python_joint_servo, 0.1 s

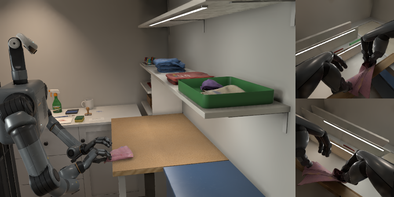R joints 20 32 -86 91 -94 -80 126, 420 29 855, 92 22 -31, 31 6 95, 0, tips 14 40 123, 24 49 125, 6 52 127, -13 48 121. L joints -12 53 -43 101 -131 -54 165, 419 131 853, 86 -39 -32, -29 15 -95, 44, tips 17 -17 124, 26 -76 125, 6 -78 125, -15 -77 121. Torso joints 659. Base. Camera 399 -1322 1463, 18 96 -22, 98 -19 -4
right.servo_j([0.347, 0.562, -1.502, 1.581, -1.632, -1.404, 2.196])
right.gripper.move(0.000)
right.move_thumb(0.014, 0.040, 0.123)
right.move_index(0.024, 0.049, 0.125)
right.move_middle(0.006, 0.052, 0.127)
right.move_ring(-0.013, 0.048, 0.121)
left.servo_j([-0.205, 0.932, -0.753, 1.767, -2.294, -0.934, 2.880])
left.gripper.move(0.044)
left.move_thumb(0.017, -0.017, 0.124)
left.move_index(0.026, -0.076, 0.125)
left.move_middle(0.006, -0.078, 0.125)
left.move_ring(-0.015, -0.077, 0.121)
torso.move(0.659)
base.move(0.000, 0.000, 0.000)

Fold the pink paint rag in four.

right.move_thumb(0.022, 0.070, 0.108)
right.move_index(0.022, 0.030, 0.115)
right.move_middle(0.006, 0.039, 0.120)
left.servo_j([-0.204, 0.929, -0.755, 1.764, -2.295, -0.934, 2.879])
left.gripper.move(0.048)
left.move_thumb(0.017, -0.014, 0.124)
left.move_index(0.026, -0.079, 0.125)
left.move_middle(0.006, -0.080, 0.125)
left.move_ring(-0.015, -0.080, 0.121)
